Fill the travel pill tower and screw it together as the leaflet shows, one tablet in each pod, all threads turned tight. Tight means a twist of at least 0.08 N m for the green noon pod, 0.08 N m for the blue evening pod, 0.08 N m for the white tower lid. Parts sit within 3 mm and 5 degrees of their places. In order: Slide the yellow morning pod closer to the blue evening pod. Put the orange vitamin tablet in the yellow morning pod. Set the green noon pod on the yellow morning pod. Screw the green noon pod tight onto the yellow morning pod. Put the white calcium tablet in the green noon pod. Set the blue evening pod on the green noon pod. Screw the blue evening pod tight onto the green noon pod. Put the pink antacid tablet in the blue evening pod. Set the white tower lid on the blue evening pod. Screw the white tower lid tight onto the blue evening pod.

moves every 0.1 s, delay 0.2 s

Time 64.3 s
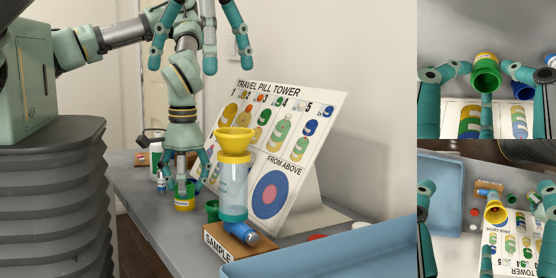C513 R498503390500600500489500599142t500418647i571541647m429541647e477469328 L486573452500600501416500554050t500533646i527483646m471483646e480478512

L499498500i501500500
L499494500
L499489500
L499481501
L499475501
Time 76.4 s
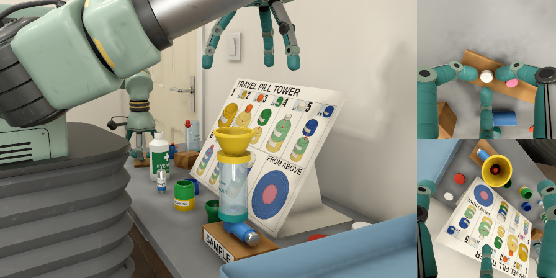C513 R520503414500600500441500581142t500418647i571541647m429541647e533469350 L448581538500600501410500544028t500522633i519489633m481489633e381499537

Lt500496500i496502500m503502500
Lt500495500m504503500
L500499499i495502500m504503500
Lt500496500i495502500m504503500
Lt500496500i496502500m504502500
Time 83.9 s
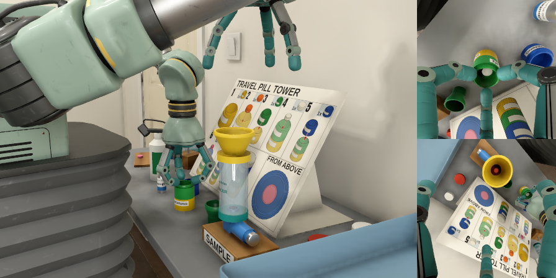C513 R520504414500600500441500581142t500418647i571541647m429541647e533469350 L486569452500600500470500595038t500528633i523487633m477487633e450490509

L499481500
hold
hold
hold
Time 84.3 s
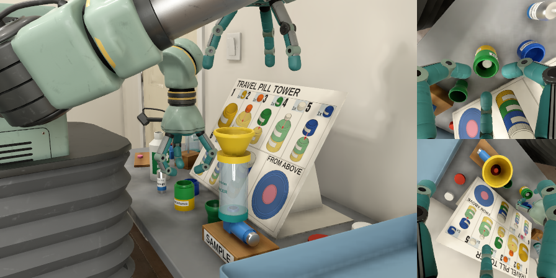C513 R520503414500600500441500581142t500418647i571541647m429541647e533469350 L486563452501600500470500595046t500531633i527485633m473484633e449486509

hold
Lt500502502i502499502m498499502
Lt500512509i511494510m489494510
Lt500531515i527484515m473485515
Lt500541511i535480511m464480511
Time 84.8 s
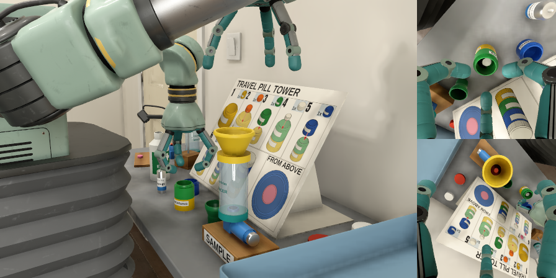C513 R520504414500600500441500581142t500418647i571541647m429541647e533469350 L486562452500600500470500595053t500535636i530483636m470483636e449485509

Lt500537504i531482504m469482504
Lt500521499i519489499m481489499
hold
Lm497498499
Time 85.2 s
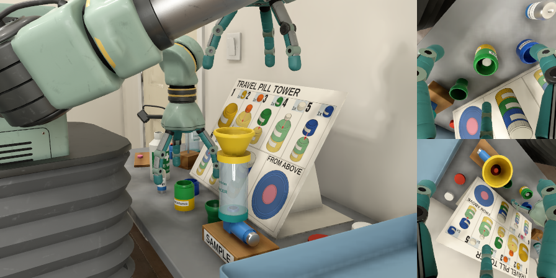C513 R520504414500600500441500581142t500418647i571541647m429541647e533469350 L486562452500600500470500595142t500580648i568461647m432461647e449485509

hold
L499499497500499500500
L502499493500498500500
L506500485500496500500
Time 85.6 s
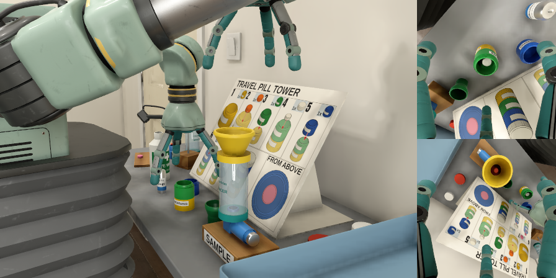C513 R520503414500600500441500581142t500418647i571541647m429541647e533469350 L486562452500600500470500595142t500582647i570459647m429459647e449486509

L511502475500493500500
L515503467500491500500
L518503462500489500500
L516502465500490500500
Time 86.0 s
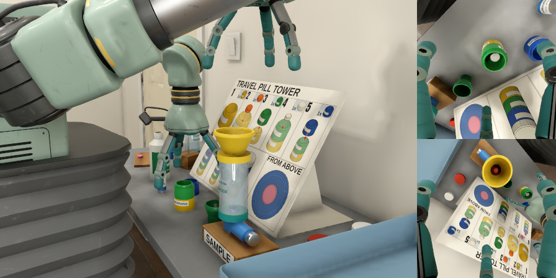C513 R520503414500600500441500581142t500418647i571541647m429541647e533469350 L490563445500600500464500593142t500582647i570459647m429459647e454487503

L512501473500492499500
L507505483500495499500
L503511492
L500515497
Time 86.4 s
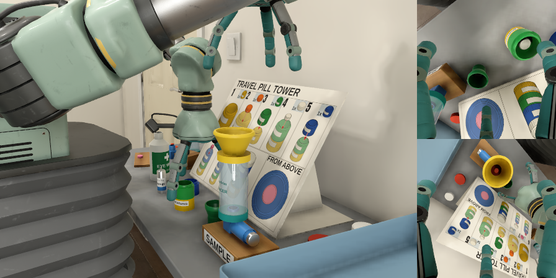C513 R520504414500600500441500581142t500418647i571541647m429541647e533469350 L495565435500600501454499589142t500582647i570459647m429459647e461489495

L499513500
L499510500
L499507500
L498505500
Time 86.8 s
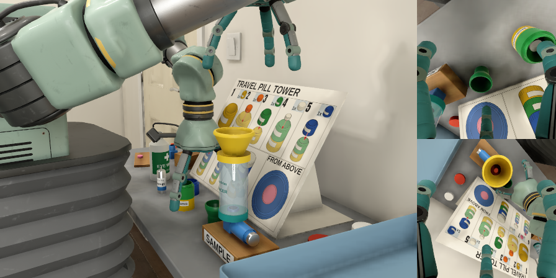C513 R520503414500600500441500581142t500418647i571541647m429541647e533469350 L495569434500600501454500589142t500582647i570459647m429459647e462493494

hold
L498500500
L500499499
L500499498
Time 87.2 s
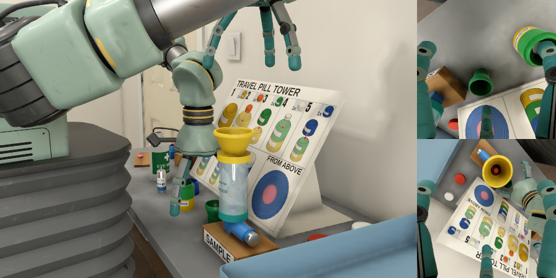C513 R520503414500600500441500581142t500418647i571541647m429541647e533469350 L495571434500600501454500589142t500582647i570459647m429459647e463494494

hold
L499496499
L499489500
L499481500
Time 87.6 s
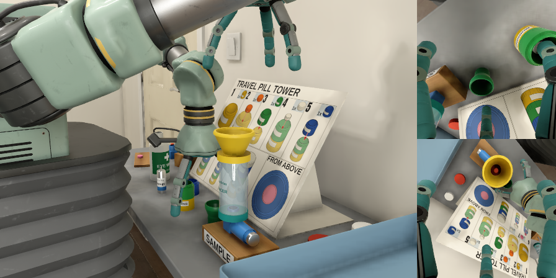C513 R520504414500600500441500581142t500418647i571541647m429541647e533469350 L495570434500600501454499589142t500582647i570459647m429459647e463494493

L498473500
L498474500
L498482500
hold
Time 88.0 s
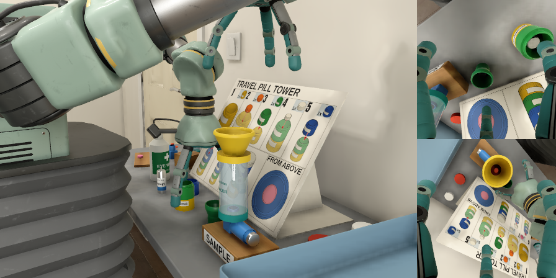C513 R520503414500600500441500581142t500418647i571541647m429541647e533469350 L495564434501600501454500589142t500582647i570459647m429459647e462489493

hold
hold
hold
L498499505499501500500t500492500i493504500m507504500
L497499510500503500500t500488500i490506500m510506500
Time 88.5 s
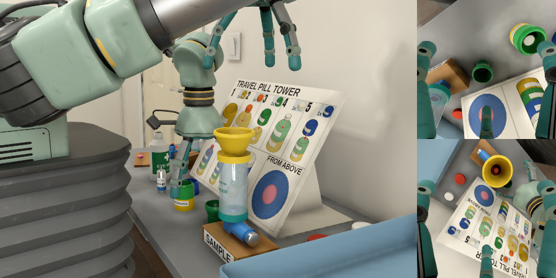C513 R520504414500600500441500581142t500418647i571541647m429541647e533469350 L495562434500600501454500589142t500581647i570459647m429459647e462488493

L495499521500505500500t500489500i491505500m510506500
L493499530500508500500t500492499i491505499m509505499
L491499541500510500500t500494500i491505500m510505500e477495529
L490499547500513500500t500495500i491505500m510506500e473493531
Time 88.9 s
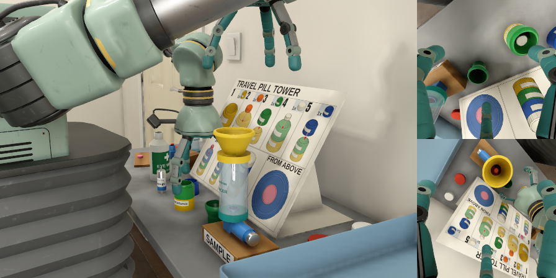C513 R520504414500600500441500581142t500418647i571541647m429541647e533469350 L495562439500600500458500591120t500568647i559466647m441466647e459487498

L490500551500514500500t500494500i490506500m510506500
L490503551500514500500t500493500i490506500m510506500
L490509549500513500500t500492500i490506500m510506500
L490514546500512500500t500492500i490506500m510506500
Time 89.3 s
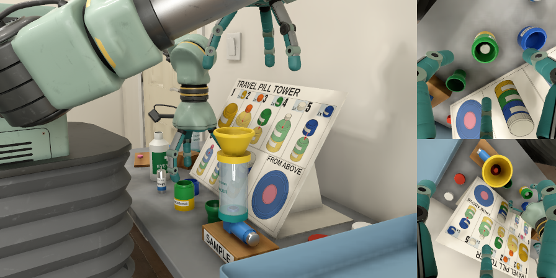C513 R520503414500600500441500581142t500418647i571541647m429541647e533469350 L491563457500600500474500597093t500559647i545474647m455474647e449485508

L491519541500511500500t500492500i490506500m510506500
L492521535500509500500t500492500i490506500m510506500
L494518527501507500500t500492500i495503500m505503500
L496512518501505500500t500489500i495503500m504502500
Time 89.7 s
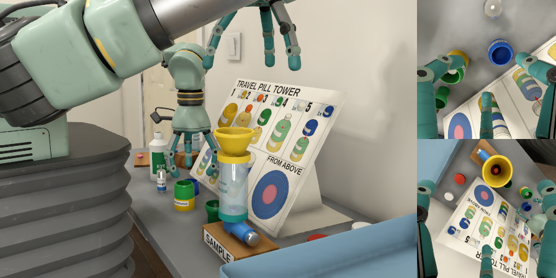C513 R520503414500600500441500581142t500418647i571541647m429541647e533469350 L489569471500600500486500599068t500549647i534481647m467481647e441488517

L497506510t500488500
Lt500498499i495503499m505503499
Lt500491498i486508496m514508496
Lt500497499i497501499m502501499
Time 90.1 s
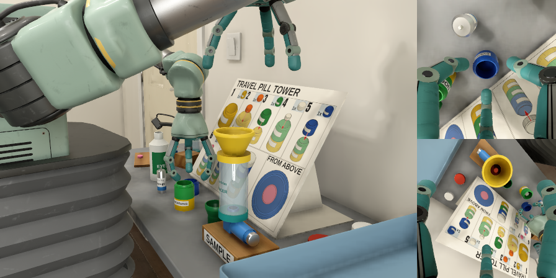C513 R520503414500600500441500581142t500418647i571541647m429541647e533469350 L488572474500600500490500599056t500539647i530483647m469482647e439490519

Lt500490499i493504498m507504498
Lt500500501i507496502m493496502
L499501499
L499506498
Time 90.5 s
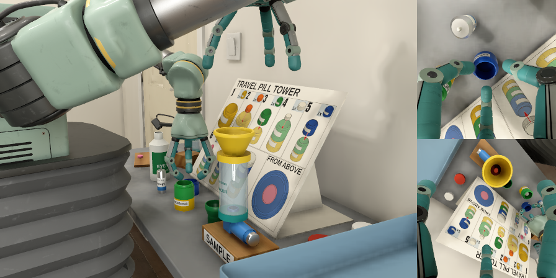C513 R520503414500600500441500581142t500418647i571541647m429541647e533469350 L488572474500600500490500599042t500532646i523486645m476486645e438490519

L499511498
L499515498
L499514499
L499511499
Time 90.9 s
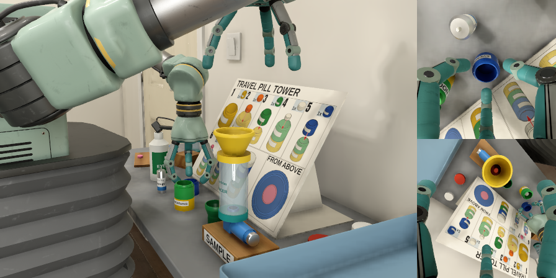C513 R520503414500600500441500581142t500418647i571541647m429541647e533469350 L488575474500600500490500599053t500535647i530483647m470483647e439492519

L499507500
L499504500
hold
hold
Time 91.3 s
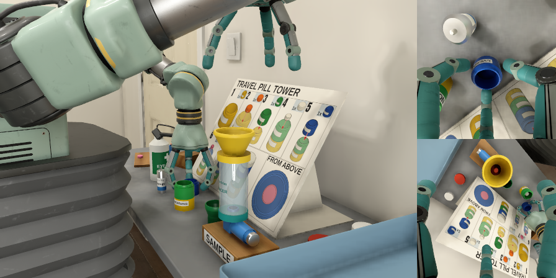C513 R520503414500600500441500581142t500418647i571541647m429541647e533469350 L488578474500600500490500599053t500535647i530483647m470483647e440495519

hold
Lt500495500i496503500m504502500
hold
Lt500495500i495503500m504502500
Lt500495500i495502500m504503500
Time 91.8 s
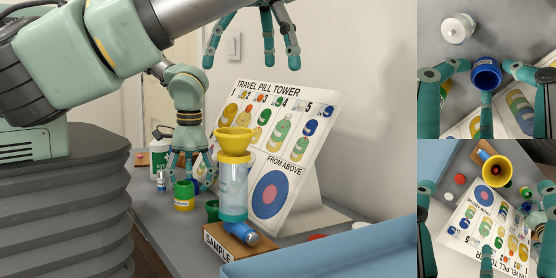C513 R520503414500600500441500581142t500418647i571541647m429541647e533469350 L488578474500600500490500599047t500531647i527485647m472484647e440495518

Lt500495500i495502500m504503500
Lt500501500i499500500m504503500
Lt500495498i493505497m507504497
Lt500485494i482511491m518510492
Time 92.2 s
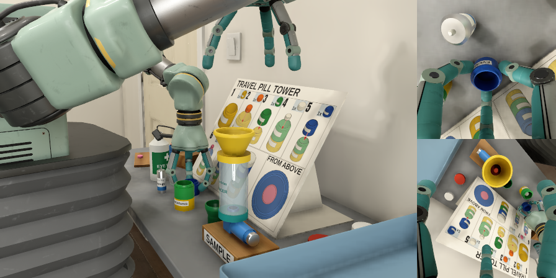C513 R520503414500600500441500581142t500418647i571541647m429541647e533469350 L488578474500600500490500599041t500529647i524485647m475486647e440495518

Lt500478490i474515485m525514486
Lt500481492i477513488m521512489
Lt500480491i476515486m524513487
Lt500478490i473517484m526515485
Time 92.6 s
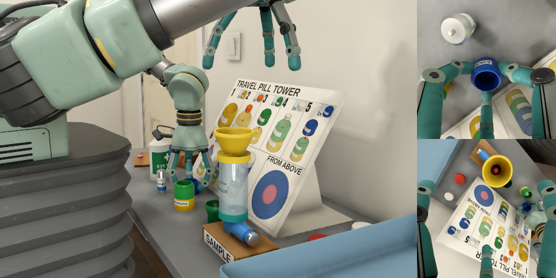C513 R520503414500600500441500581142t500418647i571541647m429541647e533469350 L488578474500600500490500599037t500527646i523486646m477487646e440495518

Lt500477489i472518483m528515484
hold
Lm527515484
Lt500477490
L499498500
L499494499
L499488498
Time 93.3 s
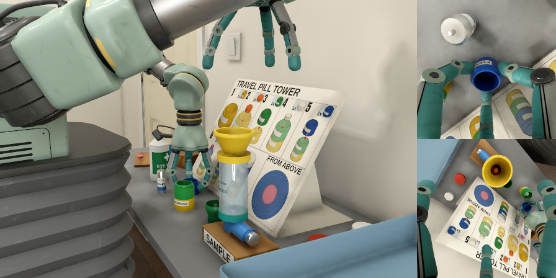C513 R520503414500600500441500581142t500418647i571541647m429541647e533469350 L488578474500600500490500599037t500526646i523486646m477487646e440495519

L498476494500498499500
L497464488500495499500
L496456476500491500500
L495455465500487500500e511473485
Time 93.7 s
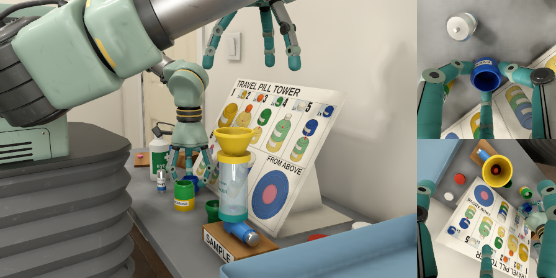C513 R520504414500600500441500581142t500418647i571541647m429541647e533469350 L488574473500600500489500599037t500527646i523486646m477487646e440491518

L495466456500484500500e518479480
L494479453500483500500e522491479
L495493460499485500500e522501480
L496501469499488500500
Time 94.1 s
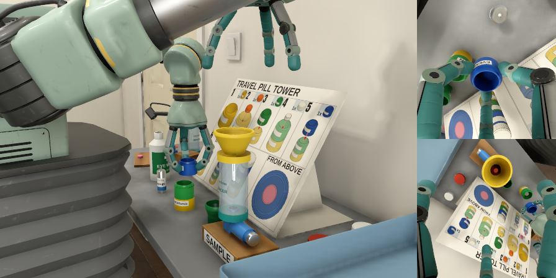C513 R520503414500600500441500581142t500418647i571541647m429541647e533469350 L487561462501600501474500597037t500527646i523486646m477487646e444483512

L497503483
Li472519483
hold
L498499499
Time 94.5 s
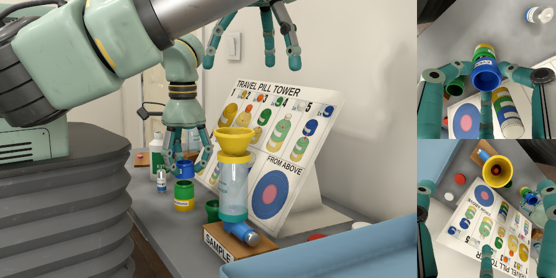C513 R520504414500600500441500581142t500418647i571541647m429541647e533469350 L486561452500600500462500592037t500527646i523486646m477487646e449485509

hold
hold
L499503500
L498507501
L498508501
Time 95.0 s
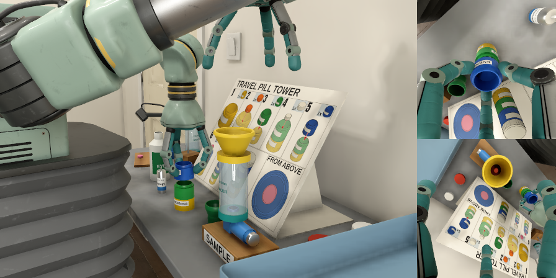C513 R520503414500600500441500581142t500418647i571541647m429541647e533469350 L486561451501600500462500592037t500527646i523487646m477487646e449485509

L498507500
L499506500
L499506500500504500500
L499505500500524500500
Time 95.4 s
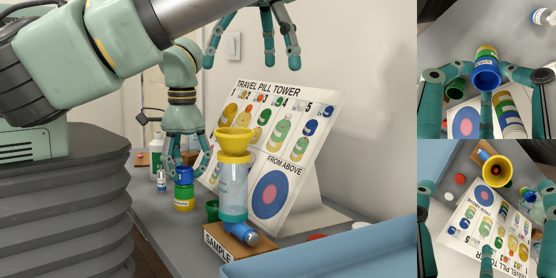C513 R520504414500600500441500581142t500418647i571541647m429541647e533469350 L486564452501600500462500592037t500527646i523487646m477487646e449487509

L498505500500547500500
L498505501500564500500
L498505501500572500500
L498505501500575500500
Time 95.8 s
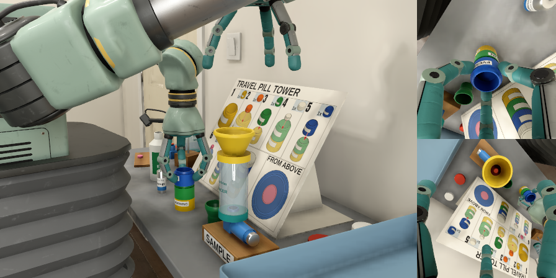C513 R520503414500600500441500581142t500418647i571541647m429541647e533469350 L486565451501600500501500600037t500527646i523487646m477487645e450485508

L497505501500576500500
L497505501500576500500
L497505501500576500500e502488493
L497505501500576500500e502490494
